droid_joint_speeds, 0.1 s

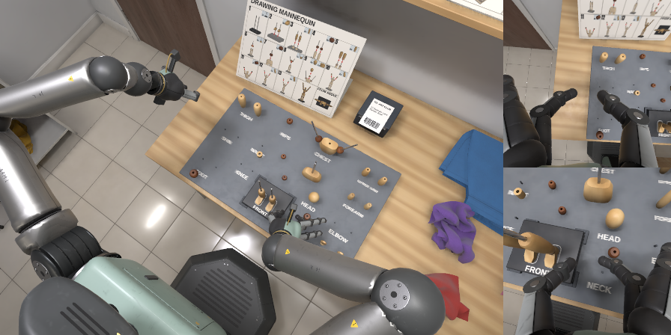R joints 119 22 -136 138 -46 -40 -93, 466 -100 71, 56 16 -81, 28 -96 0, 34, tips 0 -27 145, 23 103 129, 0 25 146, -23 103 129. L joints 139 59 -125 112 -68 1 -130, 595 342 263, 50 0 -86, -1 -100 0, 30, tips 0 25 145, 23 -102 129, 0 -23 147, -23 -103 129. Torso joints 652. Base. Camera 304 -163 1049, 22 25 -94, 55 -83 -9

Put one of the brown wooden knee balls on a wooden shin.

[-0.17, 1.09, -0.02, -0.35, 0.48, 0.69, -1.92, 0.73, 0.000, 0.000, 0.000, 0.000, 0.000, 0.000, 0.000, 0.000, 0.000, 0.000, 0.000, 0.000, 0.00, -0.01, 0.00, -0.01, 0.00, 0.01, 0.01, 0.76, 0.000, 0.000, 0.000, 0.000, 0.000, 0.000, 0.000, 0.000, 0.000, 0.000, 0.000, 0.000, -0.002, 0.000, 0.000, 0.00]
